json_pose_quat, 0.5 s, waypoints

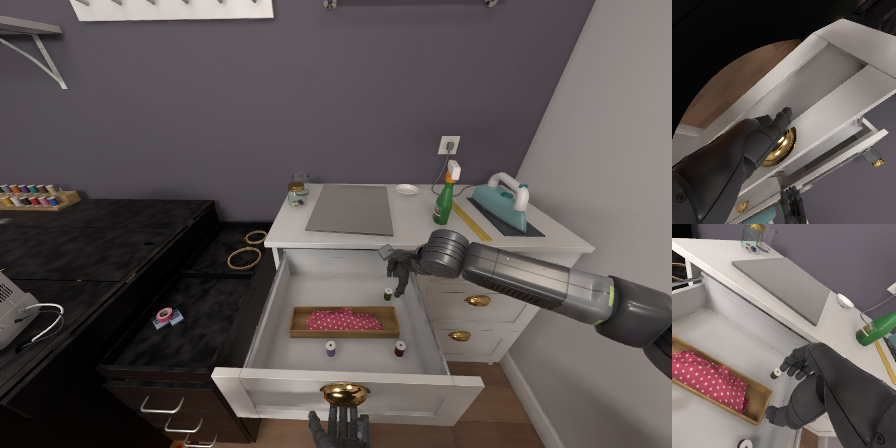R 582 -136 219, 0 14 -99, 100 4 0, 55, tips 16 11 125, 21 81 126, 4 82 125, -13 82 122, -28 84 110. L 342 8 189, 98 1 22, -22 -1 98, 0, tips 64 -96 79, 23 -81 105, 5 -84 111, -14 -79 106, -23 -37 54. Base. Camera 154 2 682, 84 4 -54, 4 -100 -1
{"right": {"position": [0.582, -0.136, 0.219], "rotation": [0.050, -0.690, -0.721, -0.051], "gripper": 0.055, "thumb": [0.016, 0.011, 0.125], "index": [0.021, 0.081, 0.126], "middle": [0.004, 0.082, 0.125], "ring": [-0.013, 0.082, 0.122], "little": [-0.028, 0.084, 0.110]}, "left": {"position": [0.342, 0.008, 0.189], "rotation": [0.549, 0.442, 0.441, 0.556], "gripper": 0.000, "thumb": [0.064, -0.096, 0.079], "index": [0.023, -0.081, 0.105], "middle": [0.005, -0.084, 0.111], "ring": [-0.014, -0.079, 0.106], "little": [-0.023, -0.037, 0.054]}, "base": [0.000, 0.000, 0.000]}

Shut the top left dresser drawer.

{"right": {"position": [0.574, -0.145, 0.250], "rotation": [0.049, -0.690, -0.720, -0.050], "thumb": [0.015, 0.011, 0.125], "index": [0.021, 0.082, 0.126], "little": [-0.027, 0.084, 0.110]}, "left": {"position": [0.363, 0.008, 0.189], "rotation": [0.547, 0.449, 0.444, 0.549], "thumb": [0.064, -0.096, 0.080], "ring": [-0.013, -0.078, 0.106]}}
